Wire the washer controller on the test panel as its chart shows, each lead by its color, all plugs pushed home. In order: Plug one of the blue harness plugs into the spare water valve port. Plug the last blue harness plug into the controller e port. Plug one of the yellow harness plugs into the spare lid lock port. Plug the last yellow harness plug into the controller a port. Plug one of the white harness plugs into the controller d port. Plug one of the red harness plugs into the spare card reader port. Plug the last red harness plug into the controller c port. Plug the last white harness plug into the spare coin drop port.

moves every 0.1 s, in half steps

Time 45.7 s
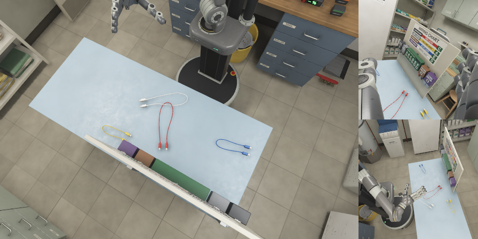C572 R453649395534507406413464466152t500408676i530590678m500590678r470590678e523612464

hold
B500500502
B500500508
B500500516
B500500524
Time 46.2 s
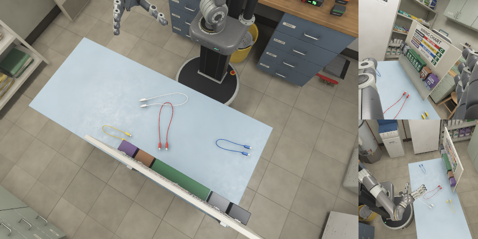C572 R456649392537507407414464463152t500408676i530590678m500590678r470590678e523612464

B500500532
R502500498 B500500539
B500500546
B500500553
B500500558
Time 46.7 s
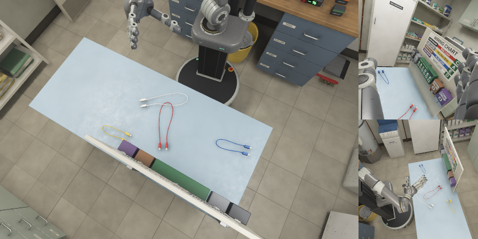C572 R472649379553507415422464449152t500408676i530590678m500590678r470590678e526612461

B500500563
B500500568
B500500573
B500500576
B500500578
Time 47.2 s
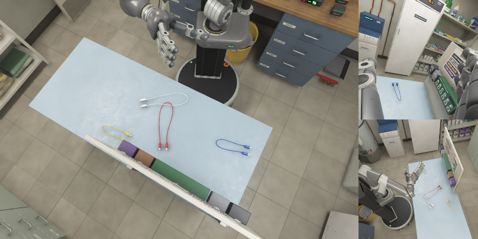C572 R502649364574507433439464429152t500408676i530590678m500590678r470590678e531612458

B500500580
R502500500 B500500582
B500500582
B500500581
B500500580
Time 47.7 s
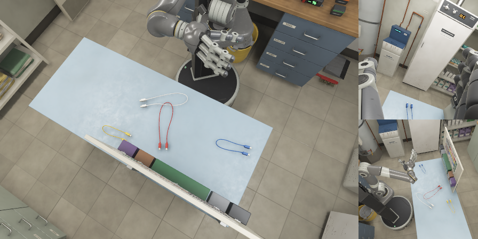C572 R539649357591507459464464414152t500408676i530590678m500590678r470590678e537611456

B500500578
B500500576
B500500572
B500500568
B500500562
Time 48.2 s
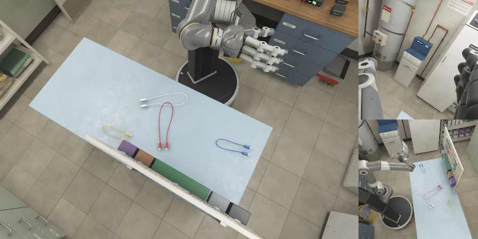C572 R573649362599507486489464407152t500408676i530590678m500590678r470590678e543611456

R498500500 B500500557
B500500551
B500500545
B500500538
B500500531
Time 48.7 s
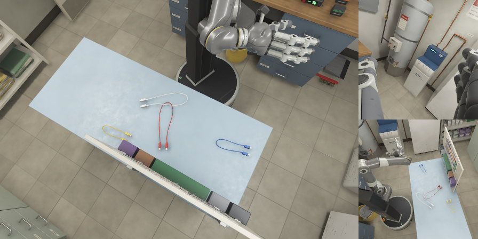C572 R592649369600507503505464407152t500408676i530590678m500590678r470590678e547612456

B500500523
R498500500 B500500515
B500500507
R498500498 B505500501
B517500499
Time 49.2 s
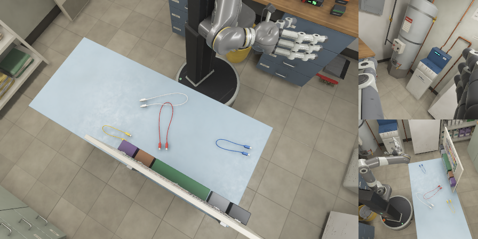C572 R597649370600507507509464407152t500408676i530590678m500590678r470590678e549612456

R503500496 B532500499
B544500500
B552500500
B557500500
B557500500
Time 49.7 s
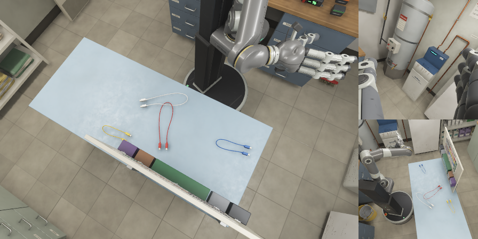C572 R615649349600507507509464407152t500408676i530590678m500590678r470590678e565612438

B553500500
B544500500
B532500500
B517500500
B505500498
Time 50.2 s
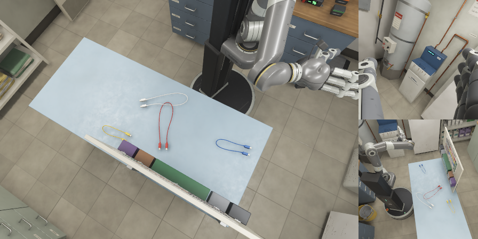C572 R627650335599507507509464407152t500408676i530590678m500590678r470590678e579612422

B500500492
B499500484
B500500475
B500500467
R498500500 B500500460
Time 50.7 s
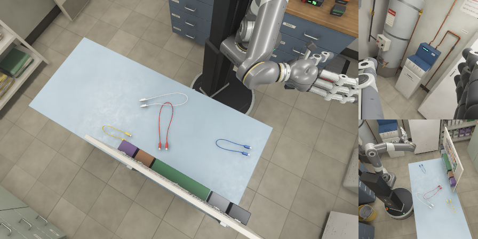C572 R617649331600507498501464407152t500408676i530590678m500590678r470590678e577612421

B500500453
R498500500 B500500446
R498500500 B499500440
B500500435
B500500430
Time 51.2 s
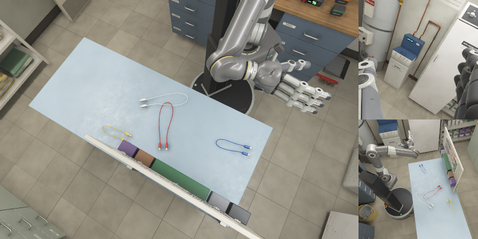C572 R590649324597507476480464409152t500408676i530590678m500590678r470590678e572612420

B500500427
B500500423
B500500421
B500500419
B500500419
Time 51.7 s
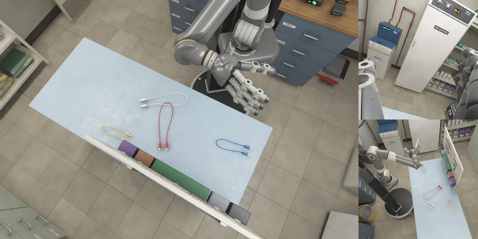C572 R554649324585507448454464419152t500408676i530590678m500590678r470590678e566612421

B500500419
B500500420
B500500422
B500500426
R500500500 B500500429
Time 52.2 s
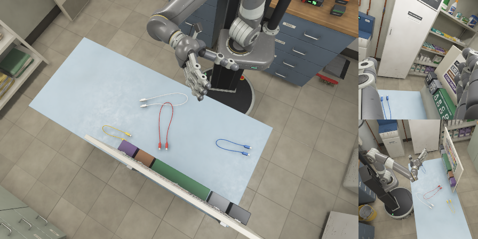C572 R520649334566507425432464436152t500408676i530590678m500590678r470590678e559612423

B500500434
B500500439
B500500445
B500500451
B500500458
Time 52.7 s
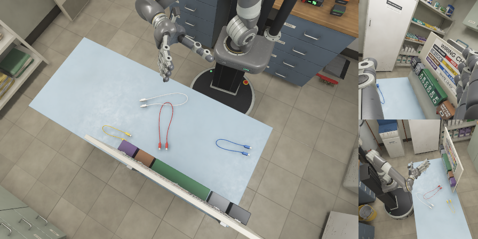C572 R497649348549507413420464452152t500408676i530590678m500590678r470590678e555612427

B500500466
R502500498 B500500474
B500500482
B500500490
hold
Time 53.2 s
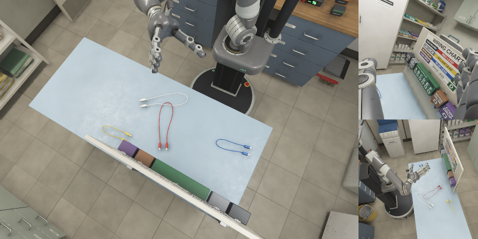C572 R491649353542507409416464459152t500408676i530590678m500590678r470590678e554612428

hold
hold
R500496500 B500500500
R500484500e500484500
R500468500e500466500
R500456500e500458500
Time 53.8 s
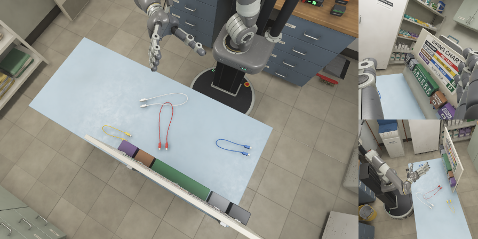C572 R491645353542507409416464459152t500408676i530590678m500590678r470590678e554608428

R500454500e502458500
R500460500e500458500
R500474500e498466500
hold
hold
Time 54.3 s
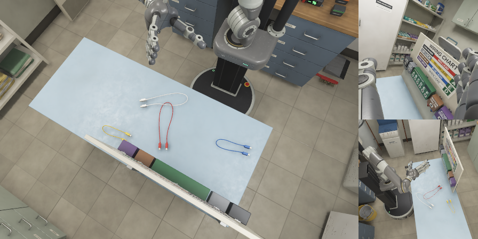C572 R491637353542507409416464459152t500408676i530590678m500590678r470590678e554599428

hold
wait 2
Ri500501500r500501500
Ri500508497r500508497
Ri500517491r500517491
Ri500528483r500528483
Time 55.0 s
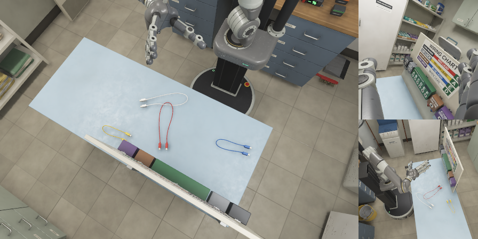C572 R491637353542507409416464459152t500408676i530601673m500590678r470601673e554599428

Ri500524485r500524485
Ri500518487r500518487
Ri500509492r500509492
Ri500505496r500505496
hold
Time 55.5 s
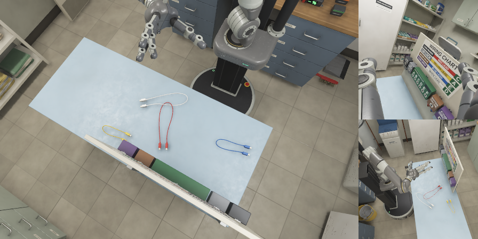C572 R491637353542507409416464459152t500407676i530625657m500590678r470625657e554599428

R502502500t500506500m500494500
R507510495502498500500t500512500m500488500
R514524490504498503500t500511500m500489500
R526544483506496503500t500510499m500490499
R535560476509494504500t500508499m500490499
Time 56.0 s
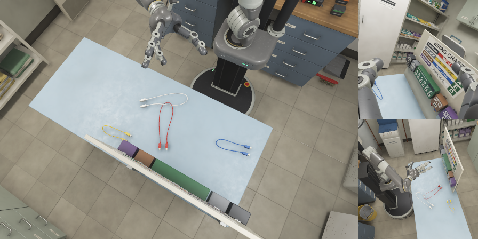C572 R495645351544511411418464455131t500421676i530625657m500576678r470625657e554599428

R542576469511492506500t500507500m500489500
R549584467513490507500t500506500m500488500
R549588467513490507500t500507500m500487500
R549588467513490507500t500507500m500488500
R549588467515492509500t500508500m500488500
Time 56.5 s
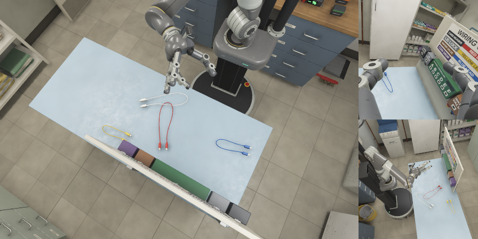C572 R508669341551523417425465444104t500430676i530625657m500558678r470625657e552599425

R551586465515492509500t500508499m500488500
R551586467513492507500t500509499m500488496
R549588467513492507500t500509500m500488491
R549586467513492509500t500510500m500487484
R551586465515490509500t500510500m500488486
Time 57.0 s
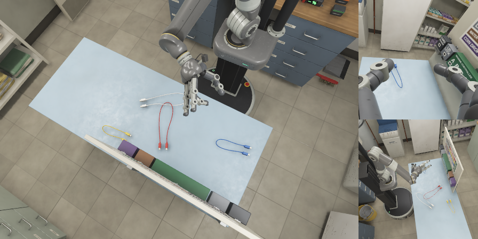C572 R523693332556536425433467434071t500442676i530625657m500537666r470625657e547601420

R551586465515492507500t500510500m500489491
R550588465513492507500t500511495m500490496
R549586467513492509500t500512490m500494499
R549586467513492509500t500512486m500495500
R549586467513492509500t500513486m500498500
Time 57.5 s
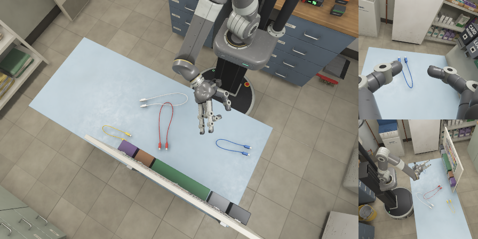C572 R537718322560548436441473424042t500460665i530625657m500526660r470625657e538605408

R550588465513492509500t500510490
R550588465513492509500t500508495
R550586465513492509500t500506499
R550586465513492509500t500502502m500499500
R550586465513492509500t500500501
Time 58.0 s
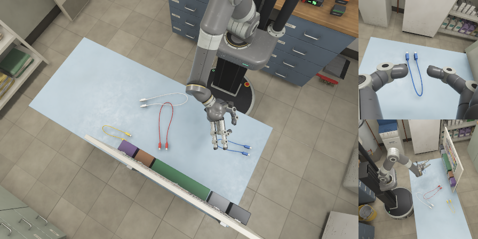C572 R551743313562558448450479416031t500470658i530625657m500525660r470625657e531613390

R550586465513492509500t500502500
R550586465513492509500
R551588465511494508500
R549584467511494508500t500502500
R542576471509494508500
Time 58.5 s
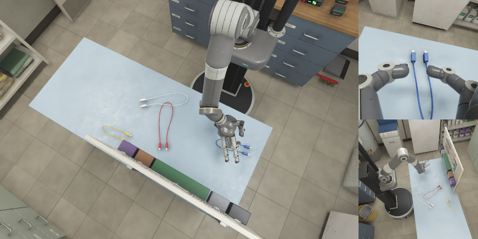C572 R565767304562568461458486410029t500472658i530625657m500525660r470625657e530628369

R533562478505496505500
R521542486
R514524492502500502500
R504510499
hold
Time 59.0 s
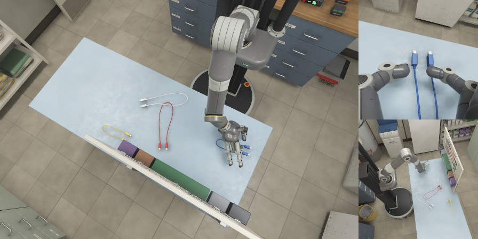C572 R569776301562570463460487409028t500473658i530625657m500525660r470625657e531635361

hold
hold
R504506499
R507512497
R511522496
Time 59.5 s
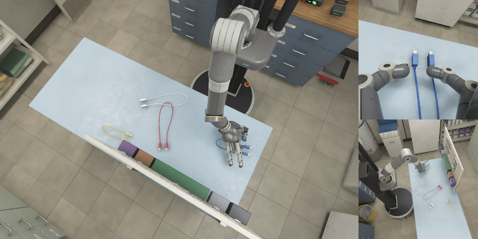C572 R570778301562570463460487409028t500473658i530625657m500525660r470625657e530636360

R513528494498502500500
R515532495
R515532497
R513524498
R509514498
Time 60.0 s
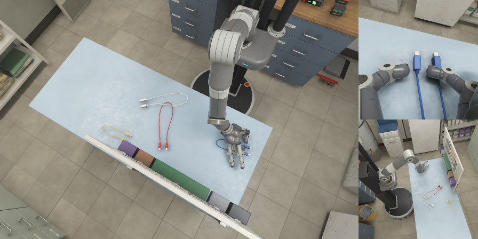C572 R574786299561569462459487410028t500473658i530625657m500524660r470625657e529643356

R504506499
R500502500m500501500
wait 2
Rt500504500m500496500
Rt500505500m500495500
Rm500495500
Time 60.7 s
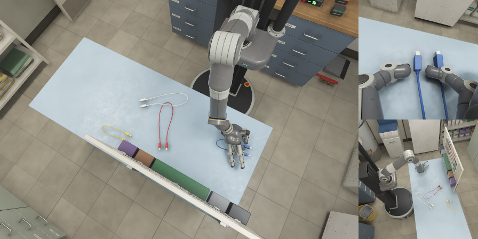C572 R574786299561569462459487410022t500476658i530625657m500522660r470625657e529644355

Rt500504500m500495500
Rm500495500
Rt500503500m500495500
Rt500504499m500495500
Rt500504499m500495500
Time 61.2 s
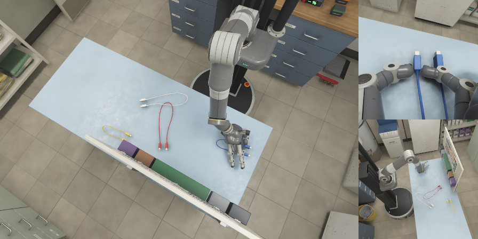C572 R574786299561569462459487410011t500480658i530625657m500515660r470625657e529644355

Rt500504500m500495500
Rt500500499m500498499
Rt500502498i500498502m500495497r500498502
Rt500504497i500493506m500492495r500493506
Rt500505497i500492506m500491495r500492506
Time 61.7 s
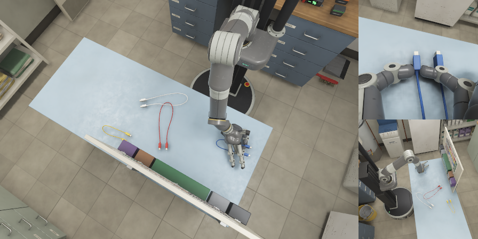C572 R574786299561569462459487410008t500481657i530621660m500513660r470621660e529644355

Rt500506497i500492507m500491495r500492507
Ri500492506r500492506
Ri500492506r500492506
Ri500492505m500491496r500492506
Rt500507497i500492505m500489495r500492505
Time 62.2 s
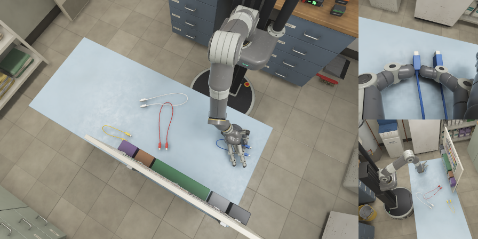C572 R574786299561569462459486410007t500482657i530609669m500512660r470613666e529644355

Rt500511494i500493504m500483490e483504505
Rt500512493i500493504m500481488r500495503e459508514
Rt500513493i500494503m500480488r500492505e448514518
Ri500494503e447516520
Ri500495502e449518521
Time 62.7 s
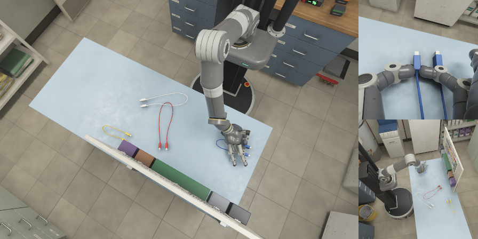C572 R574786299561569461459485410006t500482658i530600674m500512659r470611668e519646359

Ri500495502r500492505e449520521
Re451522521
Re453524522
Re455526522
Ri500499501r500492505e460526519
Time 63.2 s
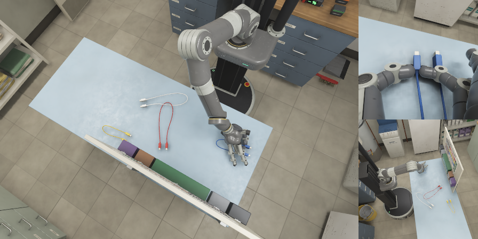C572 R574786299561569461459485410006t500482658i530596676m500512659r470609669e505652366

Re464524518
Re468524516
R502504502502500498500e473522515
Re480520510
Re484518507
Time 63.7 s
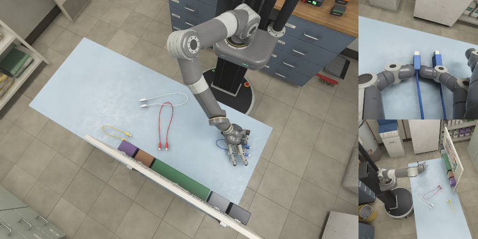C572 R574786299560569461459485410006t500482658i530595676m500512659r470608670e495659372

Re486516508
Re489514506
Re491512504
hold
Re493508503
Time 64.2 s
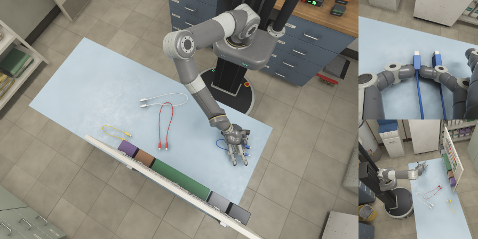C572 R574786299560569461459485410006t500482658i530595676m500512659r470608670e491663375

hold
Re493510503
hold
Re496508501
hold
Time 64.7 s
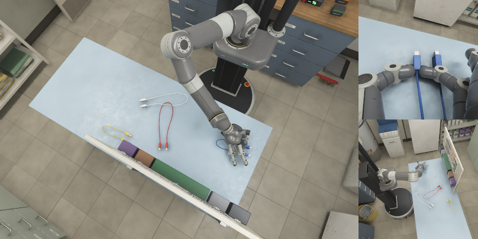C572 R574786299560569461459485410006t500482658i530595676m500512659r470608670e488666377

Re496508501
hold
Re498508500
hold
Re496508501
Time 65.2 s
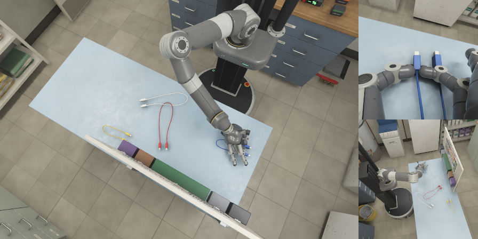C572 R574786299560569461459485410006t500482658i530595676m500512659r470608670e486667378

hold
R502502502
R502496502e500500502
R502488502
R494476501502502502500
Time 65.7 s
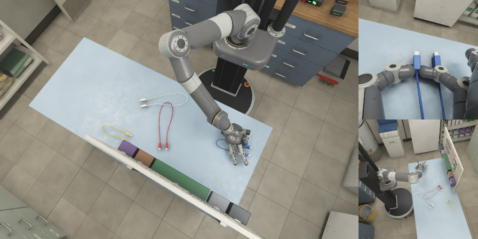C572 R574784299561570461459485410006t500482658i530595677m500512659r470603673e486667380

R482464497499506506500
R463460491496512511500
R445460488492516519500
R436464486492520523500
R427468486491522525500
